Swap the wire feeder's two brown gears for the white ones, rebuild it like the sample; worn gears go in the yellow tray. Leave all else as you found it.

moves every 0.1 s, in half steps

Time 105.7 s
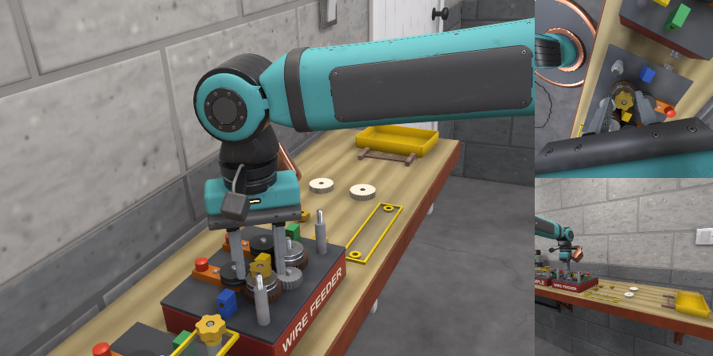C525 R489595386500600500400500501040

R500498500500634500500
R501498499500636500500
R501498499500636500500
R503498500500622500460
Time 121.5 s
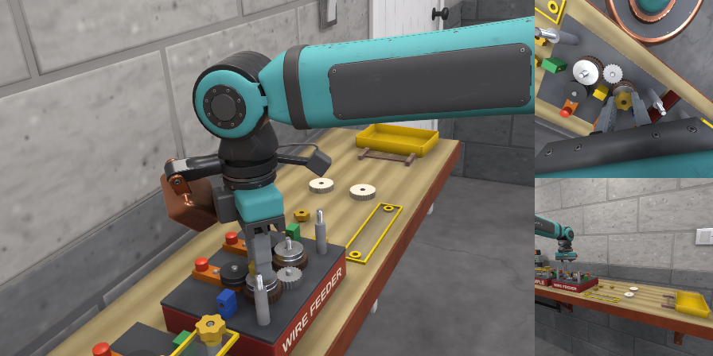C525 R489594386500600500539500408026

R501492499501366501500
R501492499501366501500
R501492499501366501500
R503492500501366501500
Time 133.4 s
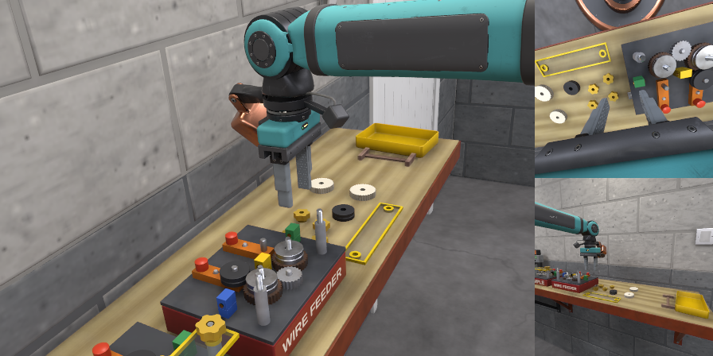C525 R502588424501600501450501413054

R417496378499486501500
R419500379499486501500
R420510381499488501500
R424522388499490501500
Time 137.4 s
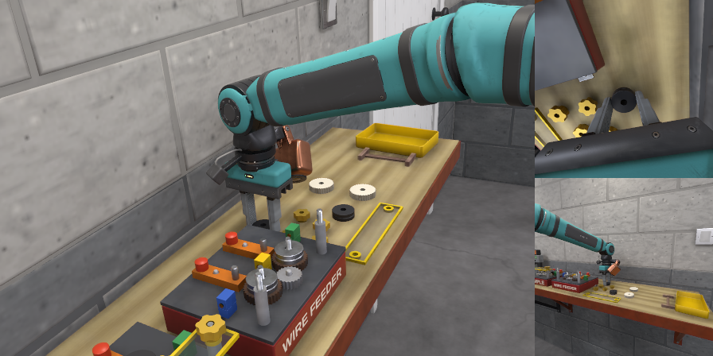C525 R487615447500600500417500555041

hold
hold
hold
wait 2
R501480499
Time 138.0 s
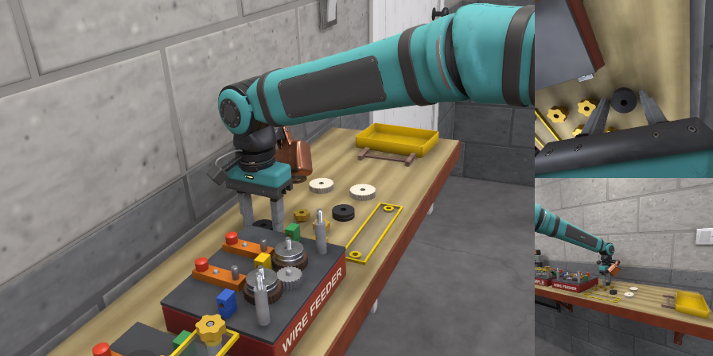C525 R487616447500600500416500555053

R500458497500496500500
R502424490500478500500
R507402478500452500500
R515392451500424500500
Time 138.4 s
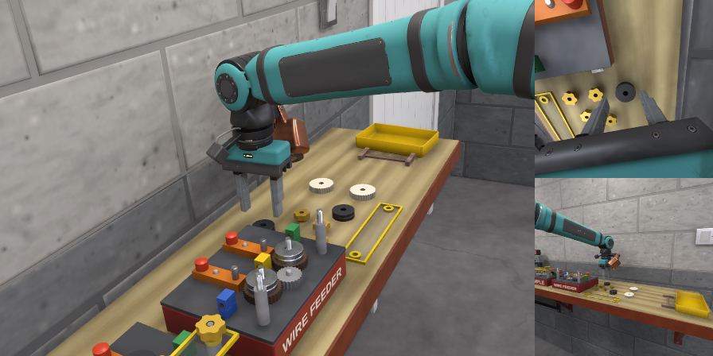C525 R487603445500600500408500540053

R522400423500402500500
R527422394500388500500
R531442377500378500500
R534464366500376500500
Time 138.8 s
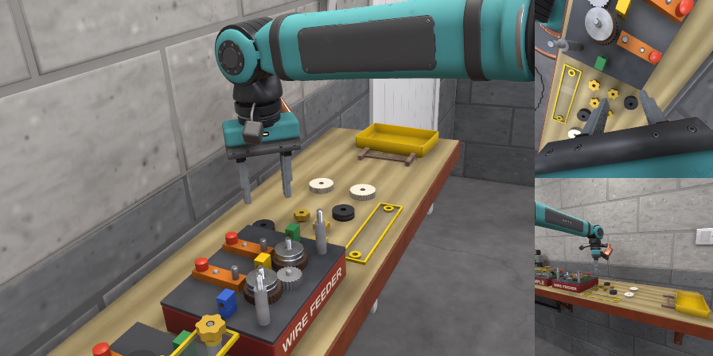C525 R492590427500600500403500475053

R535480364500378500500
R535500370500386500500
R532516384499398501500
R523534419497422500500
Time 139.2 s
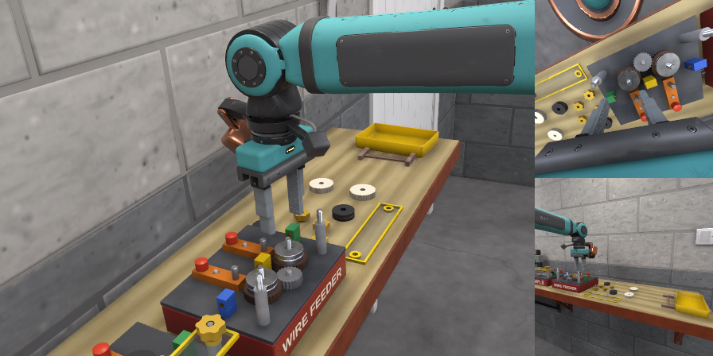C525 R497590406500600501440501420053

R512548454497450500500
R504552483499474499500
R503544494
R503526497
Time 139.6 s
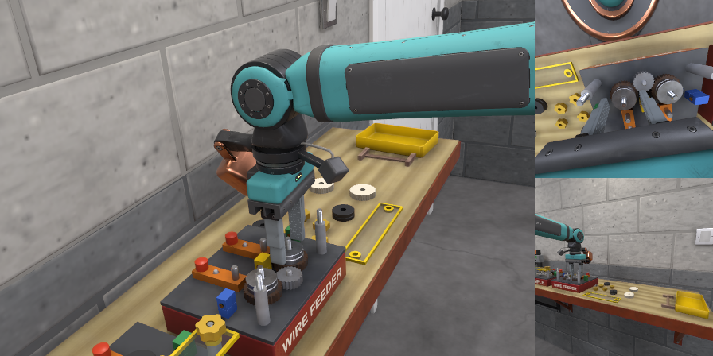C525 R498598402500600500455500411053

R501512499499502501460
R501502499500502503460
R500498500500500500460
R501498499500500500500
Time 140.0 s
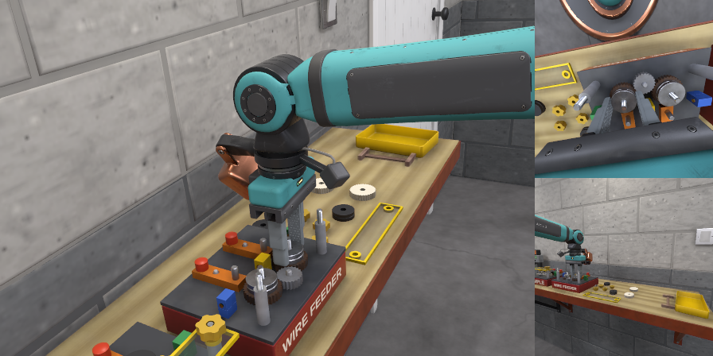C525 R498599402500600500454500411041

hold
hold
R503482500
R503460500
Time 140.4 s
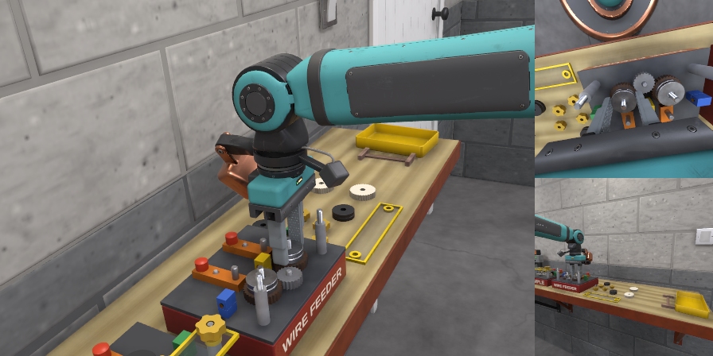C525 R498598402500600500454500411041

R503428500
R506406503
R522404524
R542416548
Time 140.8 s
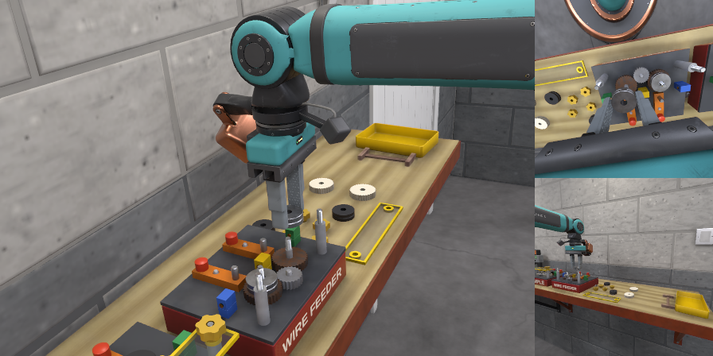C525 R500584404500600500454500411041

R567444579
R584468600
R596488613
R600498617
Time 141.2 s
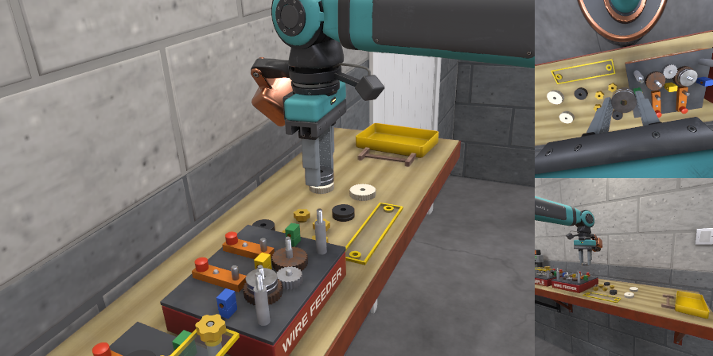C525 R514578421499600499454499411041

R600502617
R600506617
R600510617
R600518617
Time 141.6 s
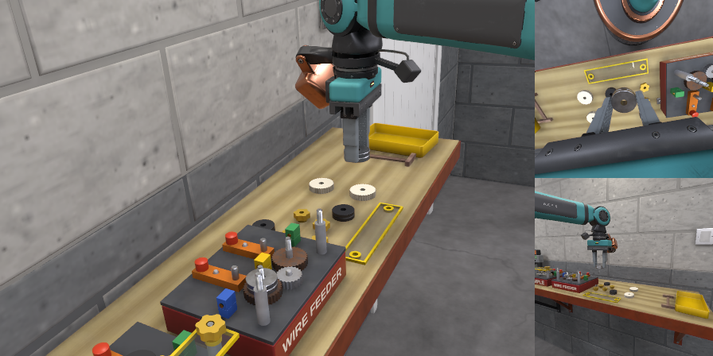C525 R530579441499600499454499411041

R597528614
R596540613
R590558607
R582576598
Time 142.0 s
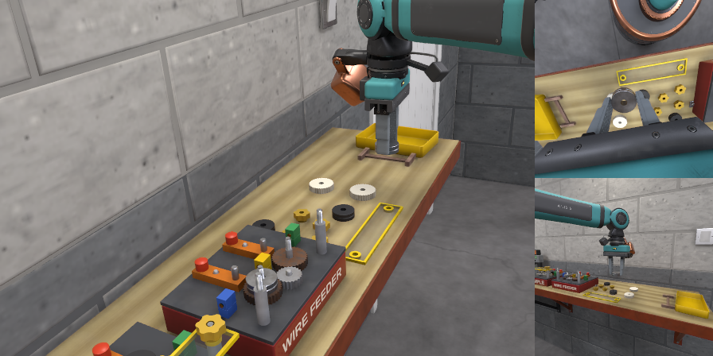C525 R546587460499600499454499411041

R567602579
R551618559
R532620535
R515608516
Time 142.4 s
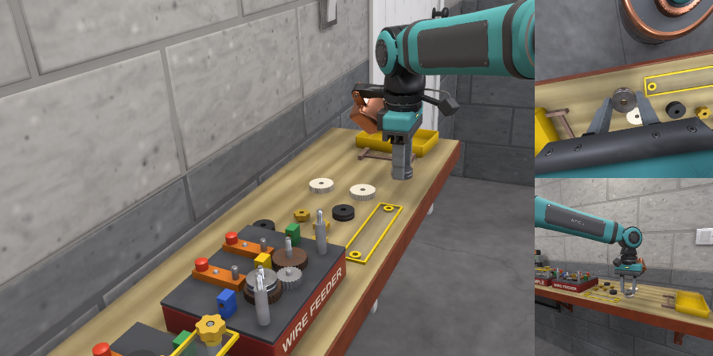C525 R555606471500600499454499411041

R506580503
R500552497
R500524497
R500508497
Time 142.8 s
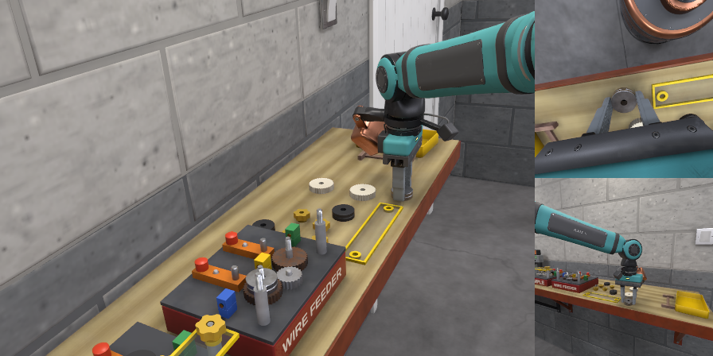C525 R555615471500600500454500411041

hold
hold
R500502497500500500513
hold
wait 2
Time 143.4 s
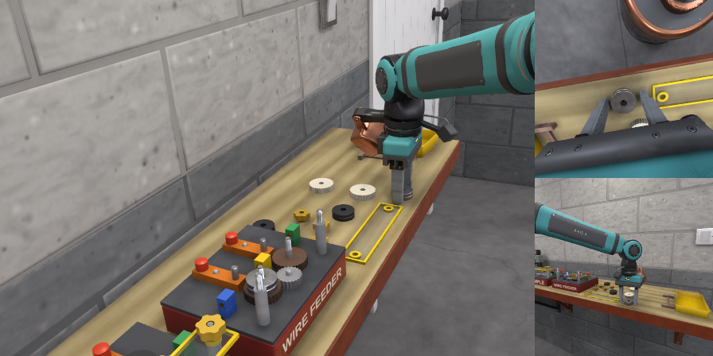C525 R555616471500600500454500411054

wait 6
R500476497
R499452496
R492414486
R481390471
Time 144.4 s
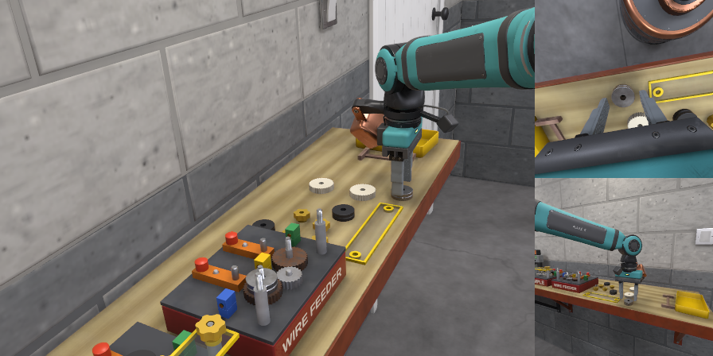C525 R554610470500600500454500411054

R463380447501502501500
R444388424
R428408404500504500500
R418426390500504500500
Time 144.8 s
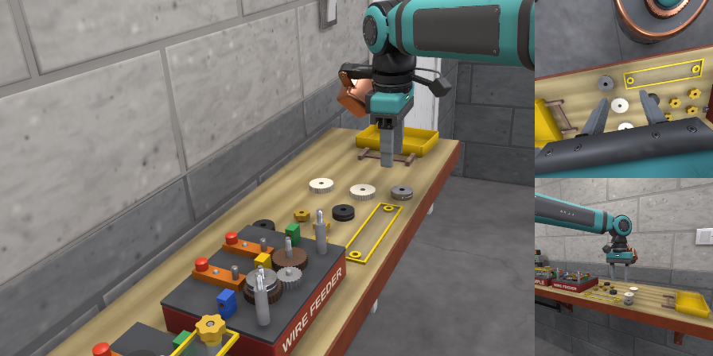C525 R546590459500600501453500412054

R414448383
R410462379499504501500
R409474377499506501500
R405482376
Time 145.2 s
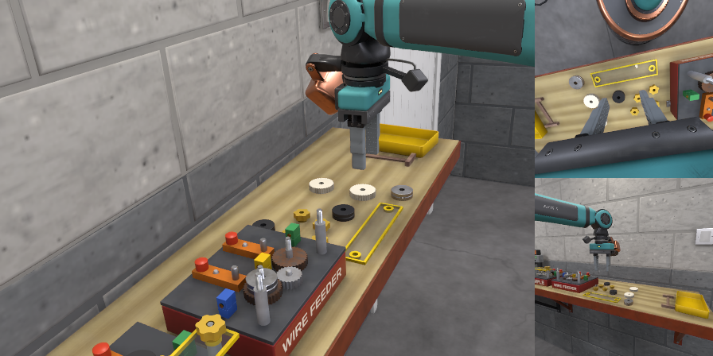C525 R530582439500600501451501413054

R405490376499506501500
R405496376
R405498376499506501500
R405500376
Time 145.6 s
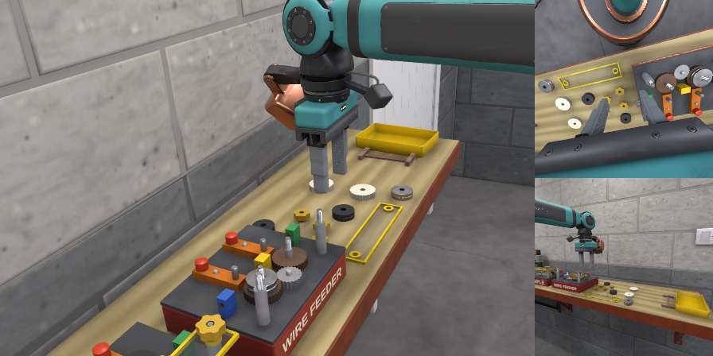C525 R514581418501600501448501415054

R406504374497504503500
R408512376497504503500
R410530382
R415550390499504501500
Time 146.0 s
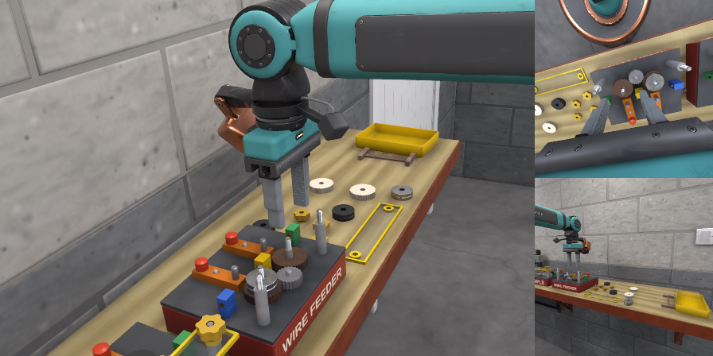C525 R497583397500600501446501416054

R437570417
R460578447
R483570475
R495554491
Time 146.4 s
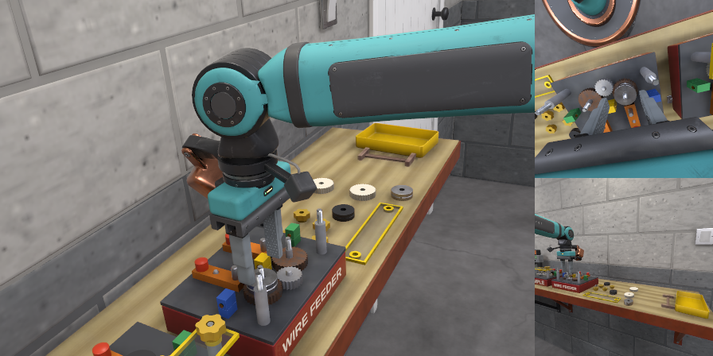C525 R489595386500600501445501417054

R500530497
R501512499499500501460
R501502499500500500460
R503500500500500500460
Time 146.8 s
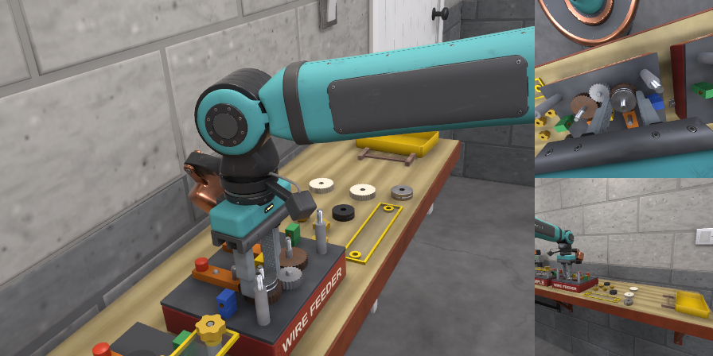C525 R489599386500600500445500417041

R501500499500500500490
R501500499500500500490
R501500499500500500490
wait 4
R501484499
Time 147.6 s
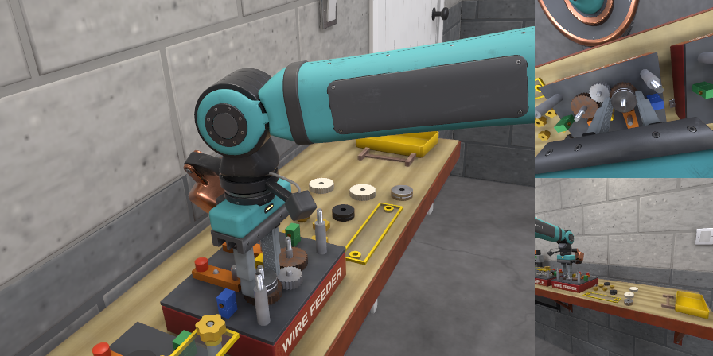C525 R489599386500600500445500417041

R503466500
R503434500
R504412507
R511404533
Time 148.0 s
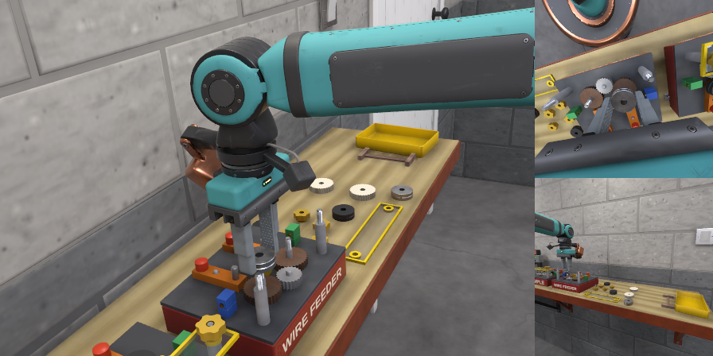C525 R489588386500600500445500416041

R521414567
R531440602
R537462623
R540484635
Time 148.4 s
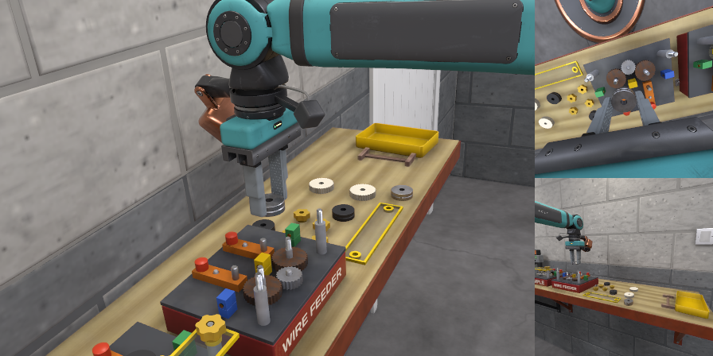C525 R494578403500600499445499417041

R541496639
R542504640503500500500
R542510640
R542516640
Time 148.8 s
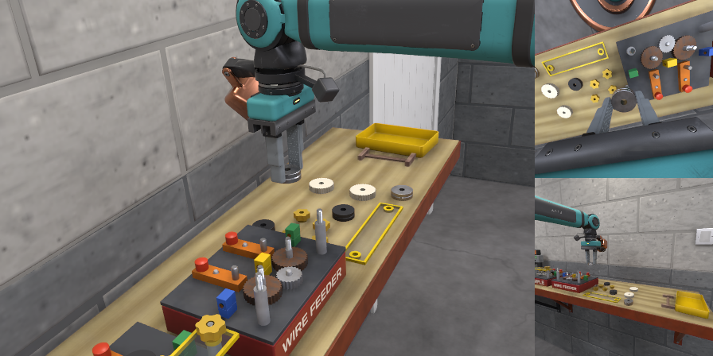C525 R500579424499600499445499417041

R542524638
R541534636
R541546631
R537564623
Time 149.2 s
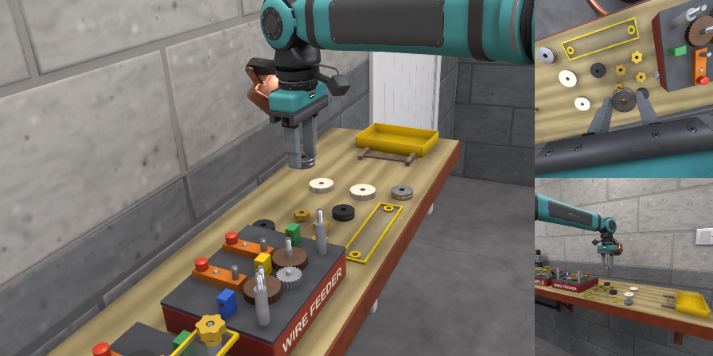C525 R507585451499600499445499417041

R533580613
R527600592
R521614570
R514612542
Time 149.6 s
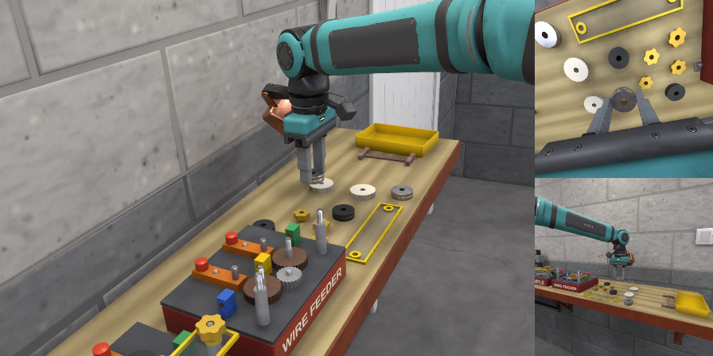C525 R512602466499600500445499417041

R508598520
R504572504
R501546499
hold
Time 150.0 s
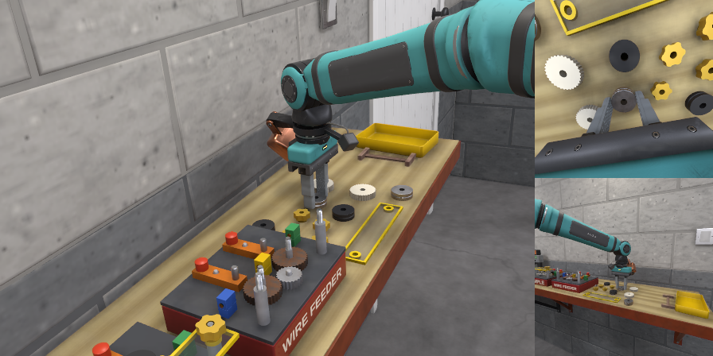C525 R512615468500600500445500417041

R500506497
hold
hold
R501500499500500500513
hold
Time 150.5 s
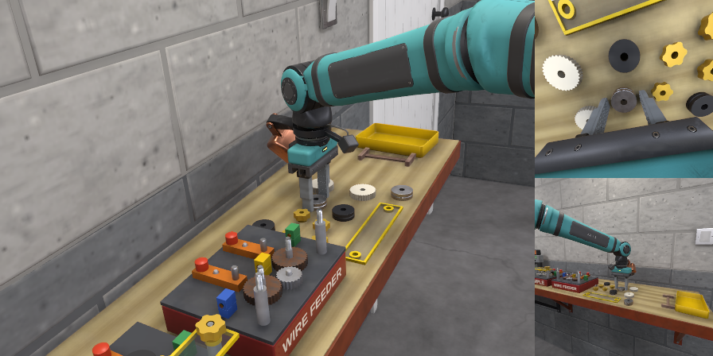C525 R512615468500600500445500417053

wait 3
R500498497
hold
hold
R501478499
R502454496500498500500
R499414490500492500500
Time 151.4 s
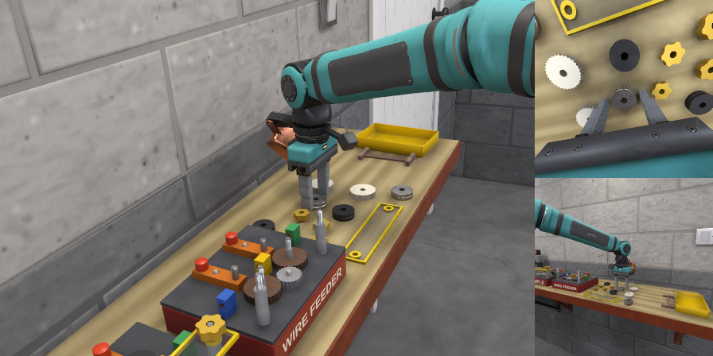C525 R512613468500600500445500416054

R497386479500482500500
R493370457500468500500
R490372433500458500504
R483388404500446500500
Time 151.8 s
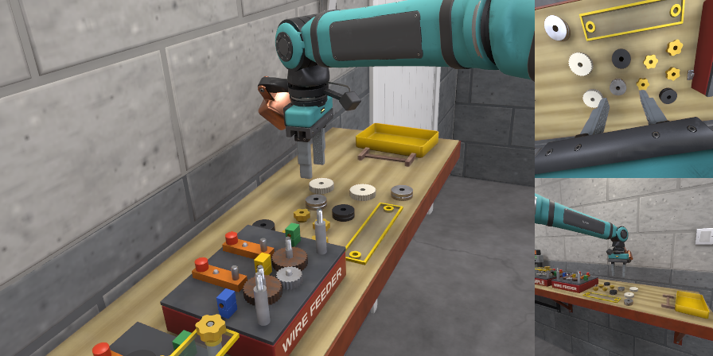C525 R512596464500600500456500410054

R479406383500438500500
R474432366500432500500
R473452359500430500500
R472472352500428500500
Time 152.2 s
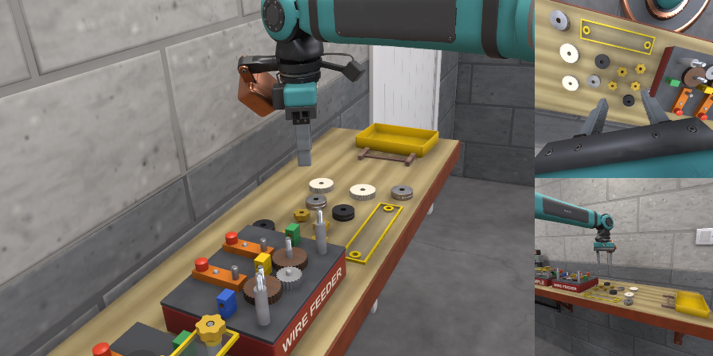C525 R507579441500600501496501400058

R472488349499430501500
R472506349497436500500
R473528356497444500500
R477562377497454500500
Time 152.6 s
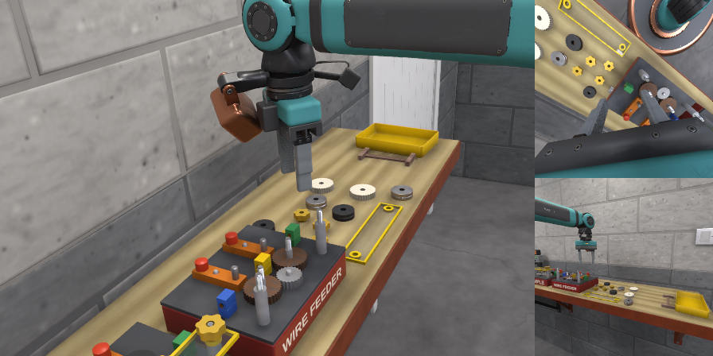C525 R502579416500600501535501406058

R483592402499464501500
R490604439499478501500
R496598469
R499576490
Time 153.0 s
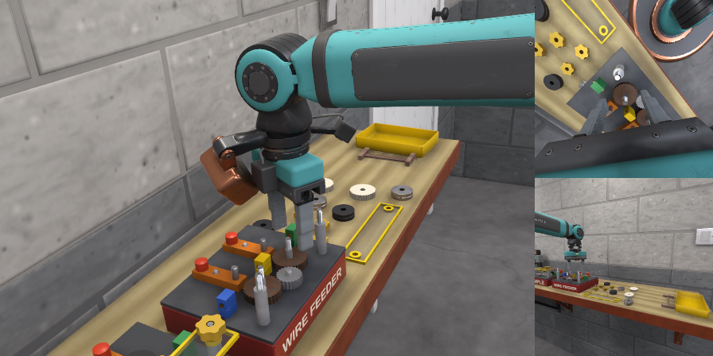C525 R499595403500600501550501414058

R501554499
R501530499
R501512499500500500460
R501502499500500500460
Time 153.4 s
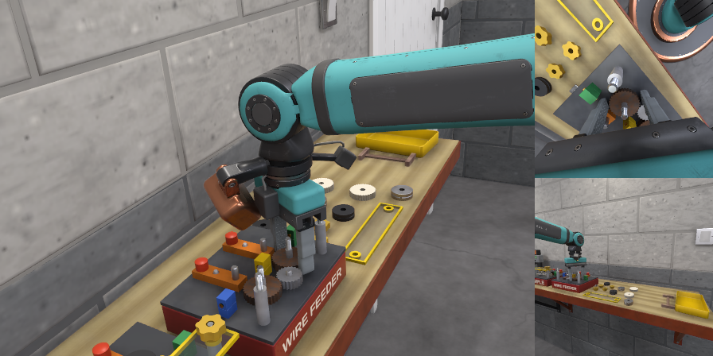C525 R499603403500600500550500413049

R501498499500500500460
R501498499500500500490
R501498499500500500490
R501498499500500500490
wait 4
R503482500
R501464501
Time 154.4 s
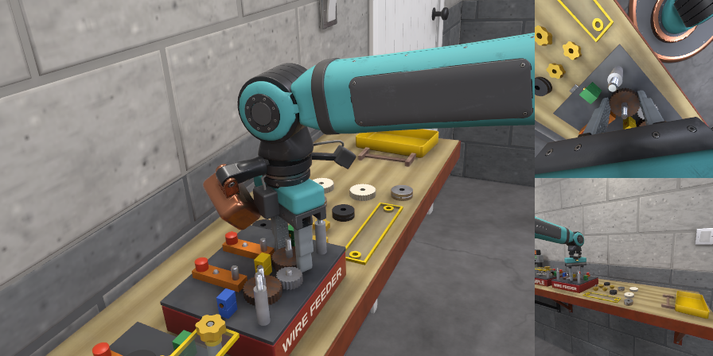C525 R499601403500600500550500413048

R501434501
R501412501
R508384509
R519370523500502500500
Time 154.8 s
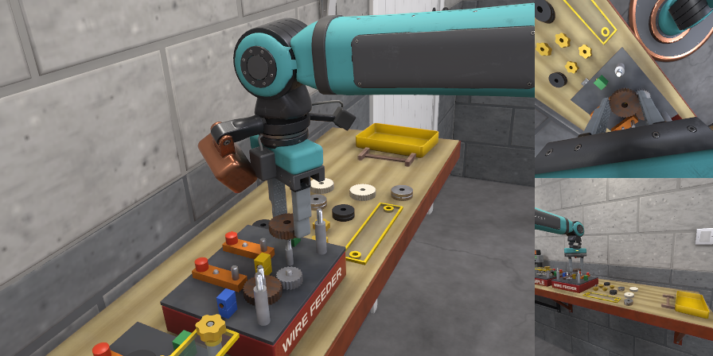C525 R500589403500600500550500414048

R539380557500506500500
R557406589500510500500
R572438613500512500500
R578462626500516500500
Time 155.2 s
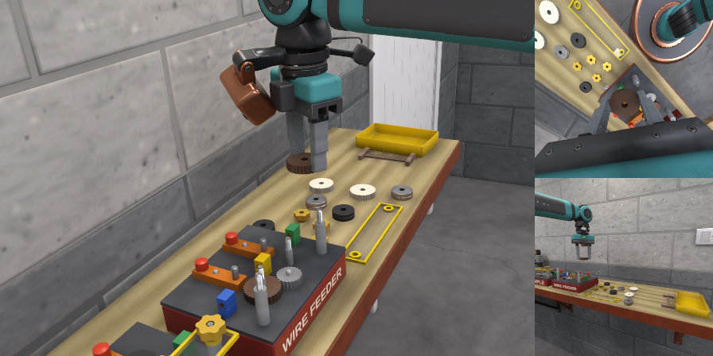C525 R509570418499600499545500411048

R582480631501520499500
R585490634501522499500
R586496635503524497500
R586498635501526499500
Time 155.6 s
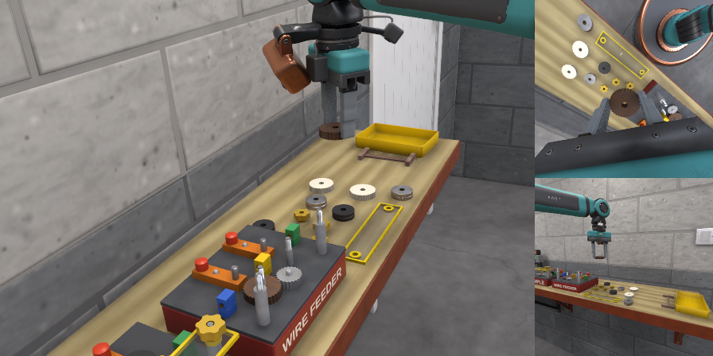C525 R523568441499600499533500406048

R586502635501528499500
R585502634501530499500
R585502634502532496500
R585500634502532496500
